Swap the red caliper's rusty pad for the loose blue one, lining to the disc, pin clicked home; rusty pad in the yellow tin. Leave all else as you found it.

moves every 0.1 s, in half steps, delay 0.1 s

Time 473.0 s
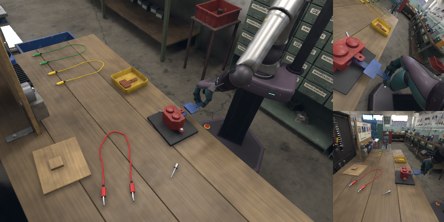C545 R552667434496600498439500579013t515532624i523560625m505559625r490543556l478542551e616559467

hold
R489500496500498500500
R476502489500496500500
R465502483
R463502478
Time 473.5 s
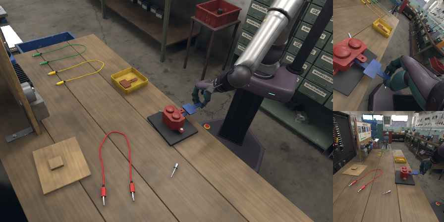C545 R548668432497600498438500578013t515532624i523560625m505559625r490543556l478542551e614560465

R465500479
R469500480499500502500
R476498484
R482498490497500503500
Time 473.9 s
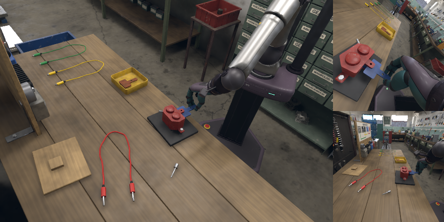C545 R543668429496600498438499578013t515532624i523560625m505559625r490543556l478542551e612562462

R487498494496500505500t499522492m500487493
R491500495493500508500
R491500495493500510500
R491498495493500510500
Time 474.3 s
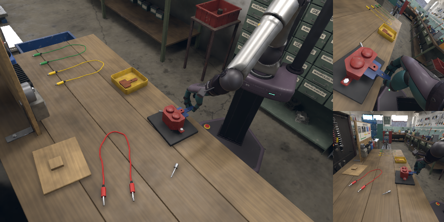C545 R541668427493600496438499578012t513532624i523560625m506559625r490543556l478542551e611562461

R486498491
R483498488
R477496487501500498500
R474496484504500495500
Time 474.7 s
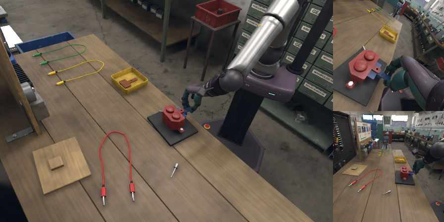C545 R538668425490599493438499578012t513532624i523560625m506559625r490543556l478542551e611563459

R472494483504500493500
R474496484504500493500
R482496490
R491498495t502522492
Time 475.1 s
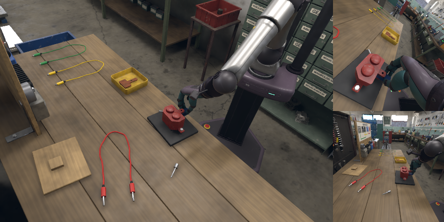C545 R533667422494600496438499579012t513532624i523560625m506559625r490543556l478542551e607566457

hold
hold
Rt501517495i499493498m500490496
Rt500506499i500498500m500496499
Rt500499500i500501500m500501500
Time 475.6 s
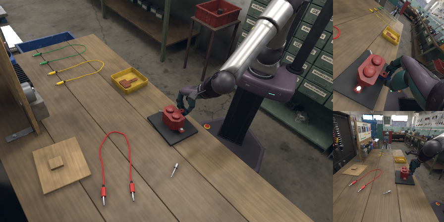C545 R533667422494600496438499579013t514532625i523560625m506559625r490543556l478542551e607566456

Rt500497500i500503500m500503500
Rt500496500i500505500m500505500
Rt501493499i500509500m500510500r500498504l500499503
Rt501495499i500506500m500507500r500499504
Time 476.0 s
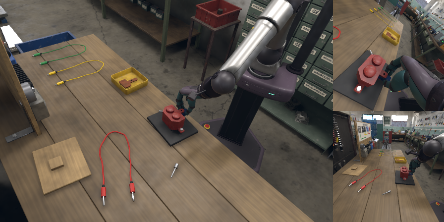C545 R533667422494600496438499578021t514528625i523564625m506563625r490543556l478542551e607566457

Rt501497500r500498507l501498506
Rt501500500l500499503
Ri501500500r500500504
R501496502r500500502l500500502
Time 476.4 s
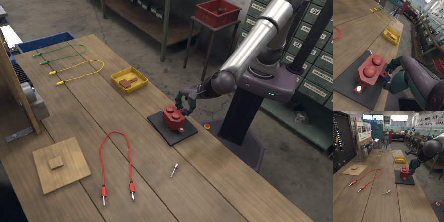C545 R533667422494600496438499578030t515524624i523569625m506569625r490541562l478539556e607566457

R503476503r500500502
R505454504498498501500
R502444501494492505500r500500502l501500502
R499448498492490506500
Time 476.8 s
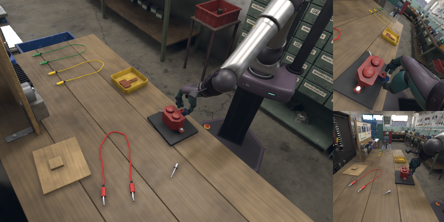C545 R534663422494600495437500578030t515524624i524569625m506569625r490541565l478539558e609564460

R497466497492492506500
R499482498
hold
hold
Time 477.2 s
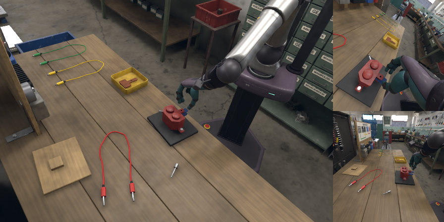C545 R533657421491599491434501575030t515524624i524569625m506569625r490541566l479539559e611562462

hold
Ri500501500
Rt500496501i499506501m500497498
Rt500485502i497518502m499483486
Rt500474501i495527501m499476469
Rt500470498i495529497m500479460
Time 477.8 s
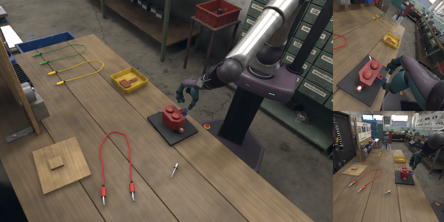C545 R533657421491599491434501575035t515519625i523576627m506563621r490541566l479539559e611562462

Rt500477497i494519496m501493468
Rm501499480
hold
Rm500499496
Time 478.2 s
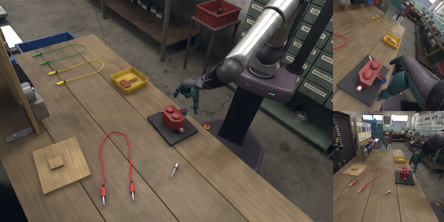C545 R533657421491599491434501575071t515489623i516605624m506544578r490541566l479539559e611562462

hold
hold
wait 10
R499486477495492503500t500506501i500494501
R495476448489486507500t500516502i500483502
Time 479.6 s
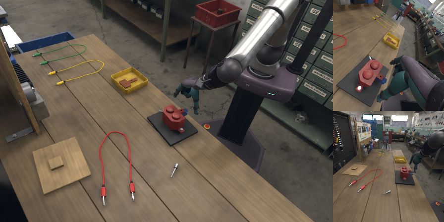C545 R533657420491599491434501575070t515489623i515604624m506543575r490541566l479539559e611562462

R494474419483478514500t500516501i500483501
R492480403478472518500t500512500i500487500e504502495
R492494395473468521500t500510500i500488500
R493506393470466522500t500513500i500487500
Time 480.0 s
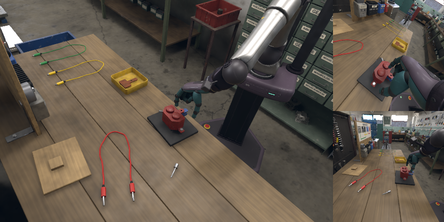C545 R532654407485597480425502566045t515505624i515586625m506543575r490541566l479539559e612562462

R493530393471466520500t500513500i500488500
R492554391473468519500t500510500i500488500
R492578395476472516500t500509500i500495500
R492592403479478514500t500509500i500495500
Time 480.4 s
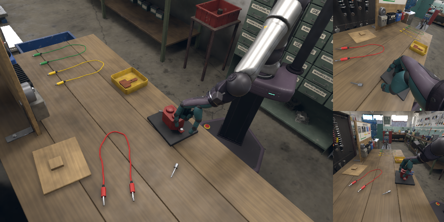C545 R530659388480590462413502550023t515519625i516571625m506543574r490541566l479539559e612565456

R494588419484482512500t500501499i500496499
R497572436487486509500t501511497i501484496m500500498r500500498l500500499e498554432
R497546461492490506500t500505499i500496499m500500499r500499499l500499500e498536458
Rt501514497i501490498m500500498r500500497l500500498e498520479
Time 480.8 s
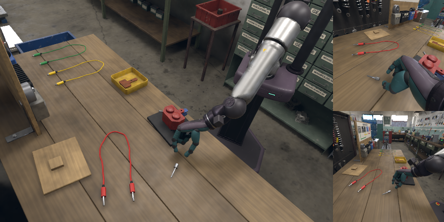C545 R529673374479585452409500540009t515528623i516561623m506543573r490541566l479539559e611574443

Rt499498501i499504502m500500501r500500501l500500501
Rt500505499i500495499m500500499r500500499l500501499
Rt499492502i498508502m500500502r500500502l500500502
Ri499506501l500500501
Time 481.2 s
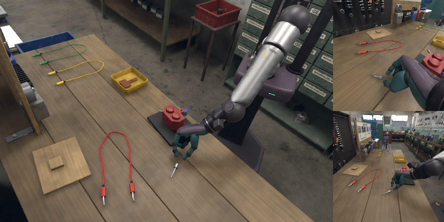C545 R529674372479584451408500539004t515533623i516560624m506543573r490540565l479539558e611576441

hold
hold
hold
R495514488499502502500
R489528476498502501500
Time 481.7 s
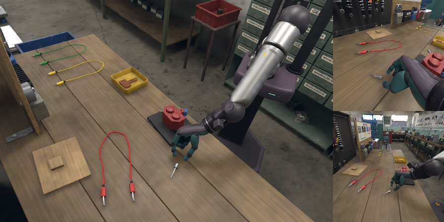C545 R529674372479584451408500539013t515526624i515566625m506543575r490540566l478539560e611577440

R488536471
R488532478498502499500
R493520489
hold
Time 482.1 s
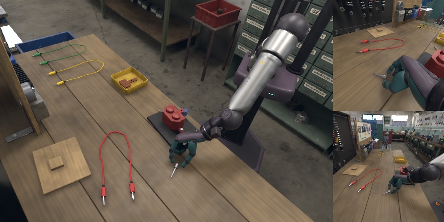C545 R527680368478584450408500540013t515526624i515566625m506543575r490540566l478539560e609582436

hold
hold
Rt500505500i500496500
hold
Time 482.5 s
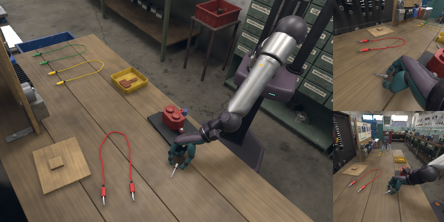C545 R526681367478584450409500540012t515527624i515566625m506543575r490540566l478539560e609583435

Rt500505500i500496500
Rt500505500i501495500
hold
Rt499504500i500495500
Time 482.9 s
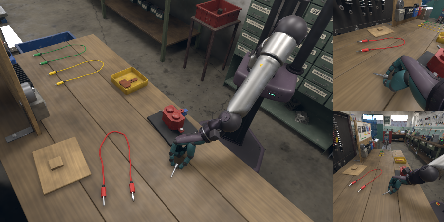C545 R526681367478584450409500540005t516532624i516561625m506543575r490540566l478539560e609583435

Rt499505500i500495500
Rt499501500i500499500
Rt500506498i501495498m500500499r500500499l500500499
Rt500511496i502490496m500500497r500500497l501500497
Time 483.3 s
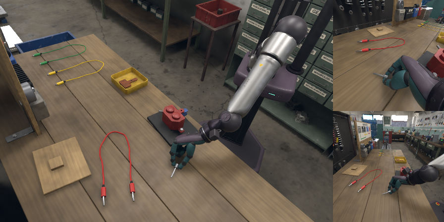C545 R526681367478584450409500540002t516533625i516558626m506543574r490540566l478539559e609583435

Rt500514495i502488495
Rt500511497i501491497m500500497r500500497
Rt500507498i501494498m500500497r500500497l501500498
Rt500506499i501495499m500500497l500500498
